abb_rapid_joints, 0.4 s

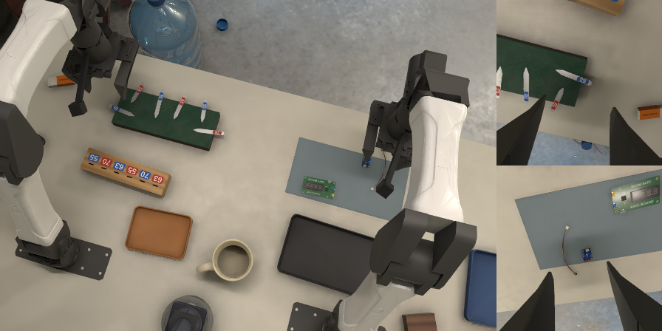R joints 1 27 74 80 90 0, 404 -295 108, -1 -1 -100, -2 100 -1, 62. L joints 0 25 76 79 88 2, 397 294 109, -2 -4 -100, -4 100 -4, 75. Camera 115 -81 943, 24 5 -97, 27 -96 1
T_ROB_R: MoveAbsJ [1.0,26.9,74.3,79.6,90.3,-0.2], vmax, fine, tool0;
T_ROB_R: g_MoveTo 62.1;
T_ROB_L: MoveAbsJ [-0.4,25.5,76.2,79.4,87.5,1.8], vmax, fine, tool0;
T_ROB_L: g_MoveTo 75.0;

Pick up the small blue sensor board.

T_ROB_R: MoveAbsJ [2.3,30.6,77.7,70.9,90.4,-1.6], vmax, fine, tool0;
T_ROB_R: g_MoveTo 36.0;
